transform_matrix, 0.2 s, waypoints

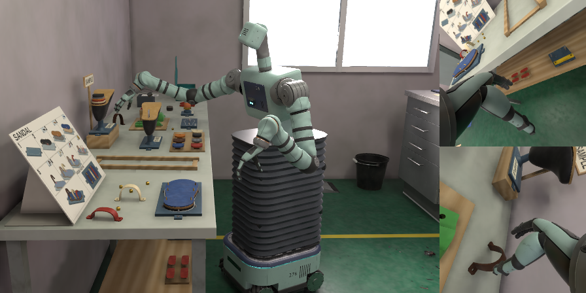R 607 -596 100, 23 -41 -88, 87 49 0, 71, tips 13 -2 104, 18 81 106, 3 81 105. L 367 358 -12, -13 0 -99, -99 0 13, 81, tips 13 10 103, 18 -89 104, 3 -90 105. Base. Camera 1220 1746 548, -44 -86 -27, -89 46 1
right matrix: -0.433 0.871 0.231 0.607 0.769 0.491 -0.409 -0.596 -0.470 0.001 -0.883 0.100; gripper: 0.071; thumb: 0.013 -0.002 0.104; index: 0.018 0.081 0.106; middle: 0.003 0.081 0.105
left matrix: -0.001 -0.992 -0.127 0.367 -1.000 0.000 0.003 0.358 -0.003 0.127 -0.992 -0.012; gripper: 0.081; thumb: 0.013 0.010 0.103; index: 0.018 -0.089 0.104; middle: 0.003 -0.090 0.105
base: 0.000 0.000 0.000

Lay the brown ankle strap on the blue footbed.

right matrix: -0.433 0.871 0.233 0.616 0.766 0.492 -0.413 -0.611 -0.474 0.000 -0.880 0.074; gripper: 0.070; thumb: 0.013 -0.003 0.105
left matrix: 0.000 -0.992 -0.125 0.367 -1.000 0.000 0.000 0.359 0.000 0.125 -0.992 -0.012
base: 0.000 -0.001 0.000
